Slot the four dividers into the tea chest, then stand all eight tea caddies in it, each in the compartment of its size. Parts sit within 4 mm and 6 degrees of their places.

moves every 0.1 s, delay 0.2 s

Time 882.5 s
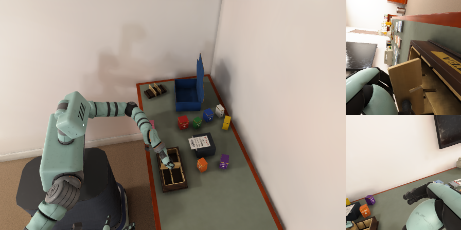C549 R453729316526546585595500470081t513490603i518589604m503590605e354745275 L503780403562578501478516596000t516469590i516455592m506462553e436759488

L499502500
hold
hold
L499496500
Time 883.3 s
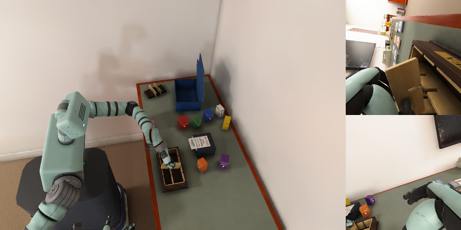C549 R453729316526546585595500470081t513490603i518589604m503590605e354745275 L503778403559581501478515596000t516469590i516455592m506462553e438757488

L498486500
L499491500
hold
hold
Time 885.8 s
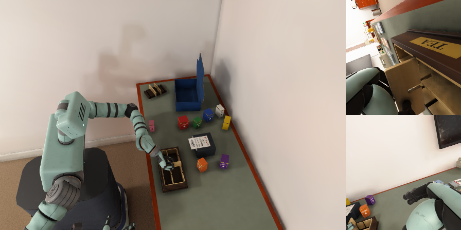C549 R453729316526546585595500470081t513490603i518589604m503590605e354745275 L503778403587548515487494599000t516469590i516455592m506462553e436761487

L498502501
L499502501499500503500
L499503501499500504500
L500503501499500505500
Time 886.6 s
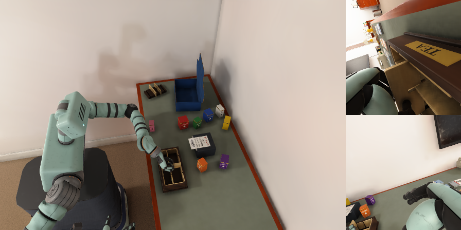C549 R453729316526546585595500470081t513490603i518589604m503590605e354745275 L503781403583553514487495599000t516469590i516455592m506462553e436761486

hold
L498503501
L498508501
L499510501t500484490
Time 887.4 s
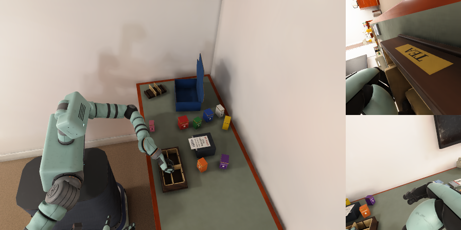C549 R453729316526546585595500470081t513490603i518589604m503590605e354745275 L504786403583555514487494599000t516469590i516455592m506462553e435764486

L499507501501501500500t500488493i503513491
L499508501t500496498i501505498
Lt500501500i500499500
Lt500502500
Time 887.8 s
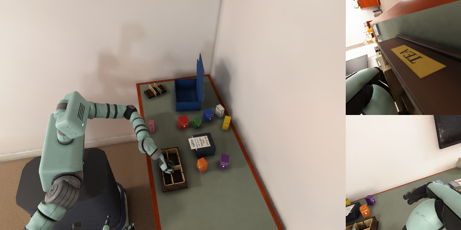C549 R452729316527546585595500470081t513490603i518589604m503590605e354745275 L504787403583555513487495599000t516469590i516455592m506462553e435764486

Lt500503500i500498500
Lt500503500i500498500
Lt500504500i499494500m500500501
Lt499502500i499493500m500501505
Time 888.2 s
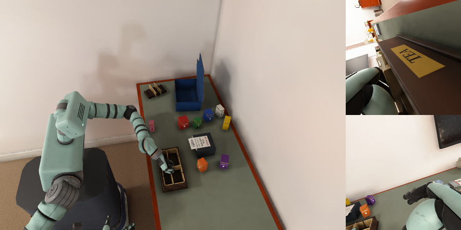C549 R453729316526546585595500470081t513490603i518589604m503590605e354745275 L504787403582555513487496599000t516470590i515453592m506462553e435765486

Li499493500m500502506
Lm500501506
Li500496500m500500505
hold
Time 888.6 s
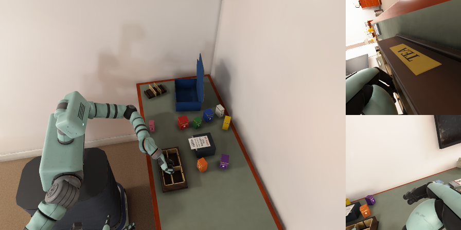C549 R453729316526546585595500470081t513490603i518589604m503590605e354745275 L504787404582555513487497599005t515473590i515448591m506464557e435765486

hold
hold
L496497498
L496487498503500500500t500501500
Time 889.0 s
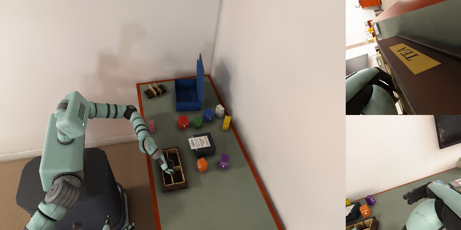C549 R453729316526546585595500470081t513490603i518589604m503590605e354745275 L504787404582555513487497599006t515473590i515446591m506464562e435765486

L496473501502496502500i500499501
L496464509501491504500i500501501
L494470524499487507500i500502500
L493481537498485509500i500502500e497486518
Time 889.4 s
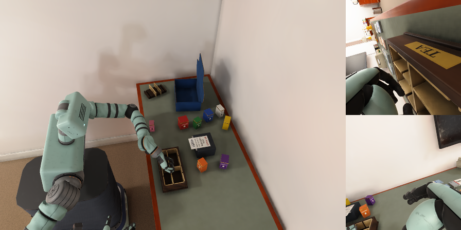C549 R453729315526546585595500470081t513490603i518589604m503590605e354745275 L503780404580558517483495598007t515474590i515445592m506464562e436762486

L492489543497485509500e493489522
L492493545496484508500e490493524
L492496545496484508500
L491497545496484509500
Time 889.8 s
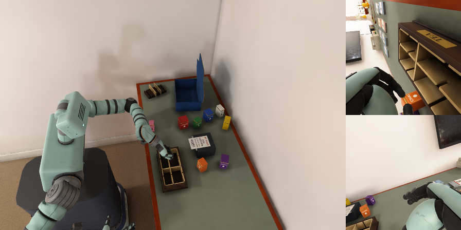C549 R453729316526546585595500470081t513490603i518589604m503590605e354745275 L500773420566568531462495592007t515475590i515447592m506464562e436755493

L491497545495484508500
L492497546494484508500
L491498546493484508500
L491498546493484507500
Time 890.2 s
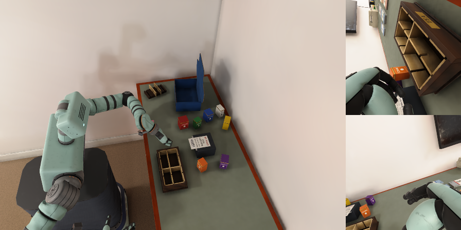C549 R453729316526546585595500470081t513490603i518589604m503590605e354745275 L496772441549578540441496581007t515475590i515447592m506464562e429753504

L492499546494485506500
L492499546493485506500
L491499546492484506500
L491498546492484505500
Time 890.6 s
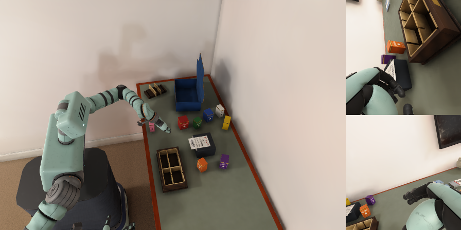C549 R453729316526546585595500470081t513490603i518589604m503590605e354745275 L492772461531586540424497565007t515475590i515447592m506464562e420749515

L492498545492485505500
L492499546492485504500
L491499546492485503500
L491499546491485503500
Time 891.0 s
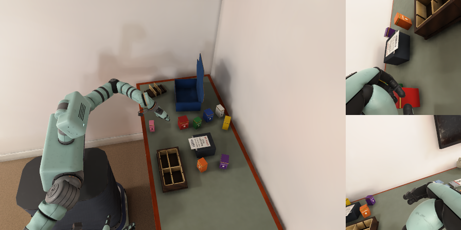C549 R453729316526546585595500470081t513490603i518589604m503590605e354745275 L488772481515593533411498546007t515475590i515447592m506464562e408744524

L491499546491484503500
L491499547491484502500
L491500546491485502500
L490500546491485501500
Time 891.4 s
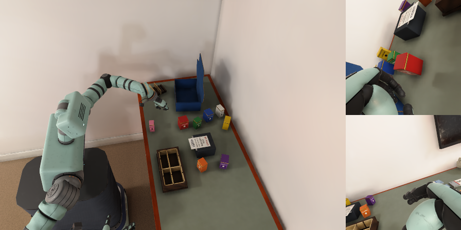C549 R453729316526546585595500470081t513490603i518589604m503590605e354745275 L483772502504597522403498524007t515475590i515447592m506464562e396739530

L490499546491485500500
L490499546491485500500
L490499546491485499500
L490499546491485498500
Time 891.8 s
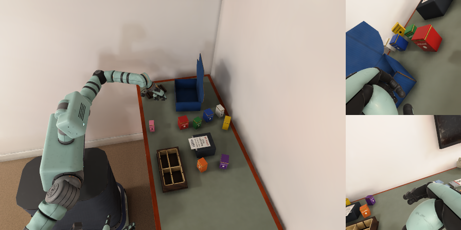C549 R453729316526546585595500470081t513490603i518589604m503590605e354745275 L479773522499600508400499501007t515475590i515447592m506464562e385734533

L490500546491485498500
L490500546491484498500
L490500546491484497500
L489499545492485496500
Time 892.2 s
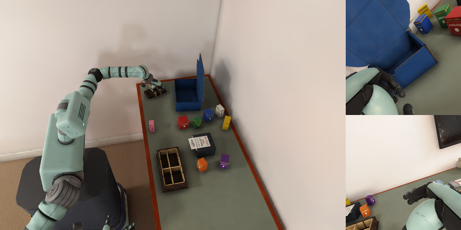C549 R453729316526546585595500470081t513490603i518589604m503590605e354745275 L475773542502600492403500478007t515475590i515447592m506464562e379731534

L489500544493486496500
L490500540493486496500
L493500529495489497500
L496499518497494498500
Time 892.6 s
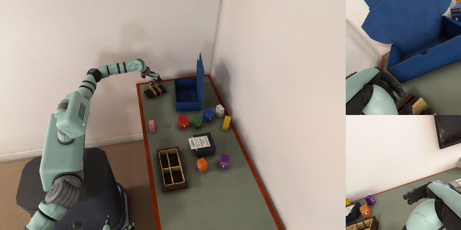C549 R453729316526546585595500470081t513490603i518589604m503590605e354745275 L471773562510598480410501456007t515475590i515447592m506464562e377732534

L497498508499497499500
hold
L499498499
hold
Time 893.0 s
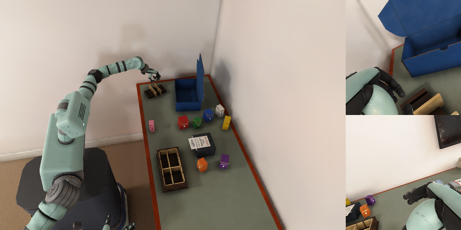C549 R453729316526546585595500470081t513490603i518589604m503590605e354745275 L469774569515596477415501448007t515475590i515447592m506464562e377733534

hold
hold
L500498498
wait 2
L499499499
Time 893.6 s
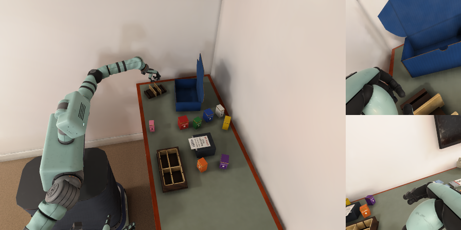C549 R453729316526546585595500470081t513490603i518589604m503590605e354745275 L470774569515596477415501448007t515475590i515447592m506464562e377733534

hold
hold
L501502500
L503507500
L506515499499500500500
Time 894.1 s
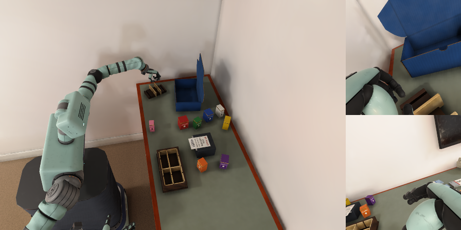C549 R453729316526546585595500470081t513490603i518589604m503590605e354745275 L470774569515596478415501448007t515475590i515447592m506464562e377733534

L507521498
L505520496
L502516496
L501514496
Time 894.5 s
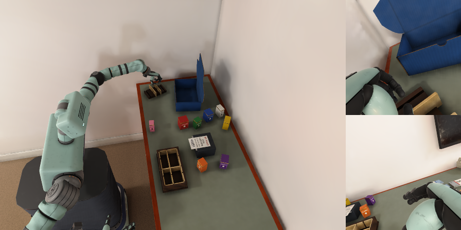C549 R453729316526546585595500470081t513490603i518589604m503590605e354745275 L472781569514596477415500448007t515475590i515447592m506464562e381738534

L501514495
L501510496
L500505498
L500502499
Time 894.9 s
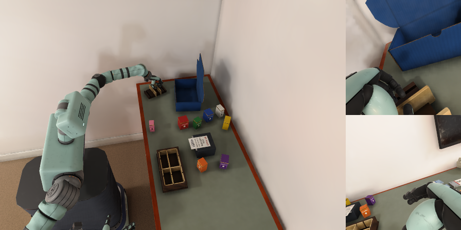C549 R453729316526546585595500470081t513490603i518589604m503590605e354745275 L474788567515596477414500448007t515475590i515447592m506464562e381742533

Lm499500501
L499499499
Lt500498500i500503500
Lt500496500i501505500
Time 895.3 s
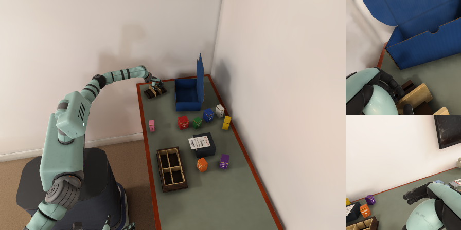C549 R453729316526546585595500470081t513490603i518589604m503590605e354745275 L474790567515596477415501448007t515475590i515447592m506464561e382743533

Li501505500
Lt500497500i501506500
Lt500498500i500506500
Lt500498500i501505499
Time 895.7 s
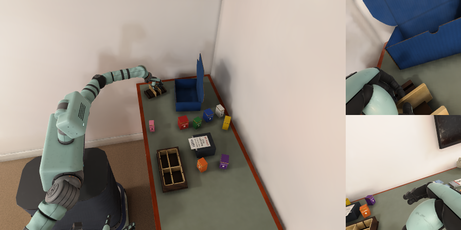C549 R453729316526546585595500470081t513490603i518589604m503590605e354745275 L474790567515596477415500448002t515472591i515451592m505464561e381743533

Lt500497500i500501499
Lt500498498i501504497
Lt501491495i502510494m500500498
Lt502486491i503515490
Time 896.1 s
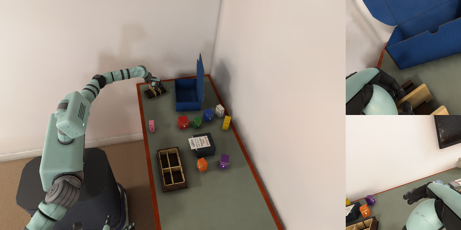C549 R453729316526546585595500470081t513490603i518589604m503590605e354745275 L474790567515596477415500448000t515470591i516455592m505464562e381743533

Lt502484490i503515489m501500497
Li504516489
Lt502487493i503513492m500500497
Lt501492495i502509495
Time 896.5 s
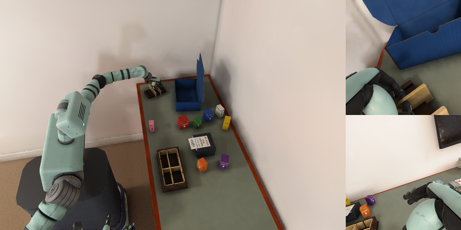C549 R453729316526546585595500470081t513490603i518589604m503590605e354745275 L474790567515596477415500448000t515469590i516456592m505464559e381743533

Lt501491495i502510494m500500497
Lt501489494i502511493
Lt502487493i503512492m500500498
Lt502485491i503514490m500499498
Lt502484490i503515489
